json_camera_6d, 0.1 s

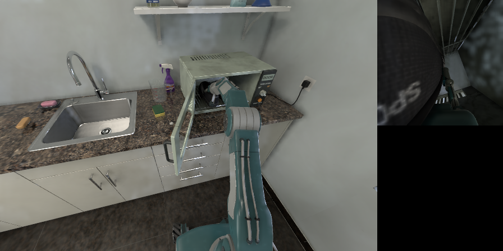R 124 -230 916, -31 -10 95, -94 -9 -32, 7. Base. Head -6 43. Camera 1488, 0 -73 -68
{"arm": {"position": [0.124, -0.230, 0.916], "rotation": [-0.115, 0.991, 0.064, -0.944, -0.089, -0.319], "gripper": 0.007}, "base": [0.000, 0.000, 0.000], "head": [-0.099, 0.749]}

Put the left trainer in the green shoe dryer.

{"arm": {"position": [0.123, -0.230, 0.916], "rotation": [-0.115, 0.991, 0.073, -0.944, -0.086, -0.319], "gripper": 0.000}, "base": [0.000, 0.000, 0.000], "head": [-0.099, 0.749]}
